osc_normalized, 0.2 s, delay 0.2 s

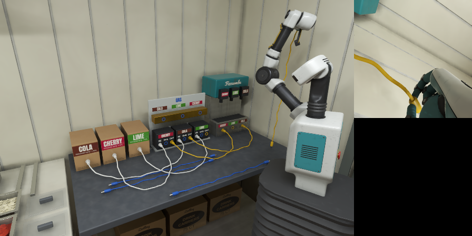R 223 -540 782, -22 -97 -12, 97 -23 12, 3, tips 18 33 106, 19 59 108, 7 45 62, -10 43 56, -22 42 51. Base. Camera -49 999 753, 56 -75 -35, -80 -60 0

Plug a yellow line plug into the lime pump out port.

[0.238, 0.027, -0.184, 0.026, 0.011, 0.027, 1.00, 0.000, 0.000, 0.000, 0.000, 0.000, 0.000, 0.000, 0.000, 0.000, 0.000, 0.000, 0.000, 0.000, 0.000, 0.000, 0.000, 0.000, 0.000]
